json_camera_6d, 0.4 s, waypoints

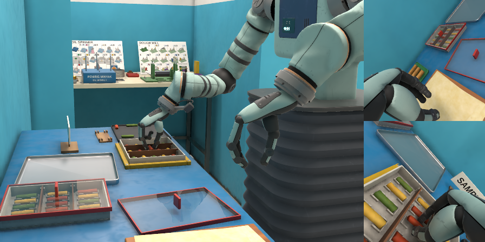R -91 74 1223, -2 98 22, -97 3 -23, 2, tips 13 29 104, 13 49 105, 5 36 61. L 114 60 675, -2 98 22, 100 0 10, 22, tips 13 -22 105, 17 -56 105, 3 -57 105. Base. Camera 1166, 2 -98 -22
{"right": {"position": [-0.091, 0.074, 1.223], "rotation": [0.234, 0.213, -0.948, -0.972, 0.034, -0.233], "gripper": 0.002, "thumb": [0.013, 0.029, 0.104], "index": [0.013, 0.049, 0.105], "middle": [0.005, 0.036, 0.061]}, "left": {"position": [0.114, 0.060, 0.675], "rotation": [-0.093, -0.222, 0.971, 0.995, -0.001, 0.095], "gripper": 0.022, "thumb": [0.013, -0.022, 0.105], "index": [0.017, -0.056, 0.105], "middle": [0.003, -0.057, 0.105]}, "base": [0.000, 0.000, 0.000]}

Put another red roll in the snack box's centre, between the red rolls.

{"right": {"position": [-0.091, 0.078, 1.225], "rotation": [0.241, 0.216, -0.946, -0.970, 0.029, -0.241], "gripper": 0.001, "thumb": [0.013, 0.030, 0.105], "index": [0.013, 0.048, 0.105], "middle": [0.006, 0.037, 0.062]}, "left": {"position": [0.114, 0.061, 0.675], "rotation": [-0.093, -0.221, 0.971, 0.995, 0.000, 0.095], "gripper": 0.022, "thumb": [0.013, -0.022, 0.105], "index": [0.017, -0.056, 0.106], "middle": [0.003, -0.057, 0.105]}, "base": [0.000, 0.000, -0.001]}
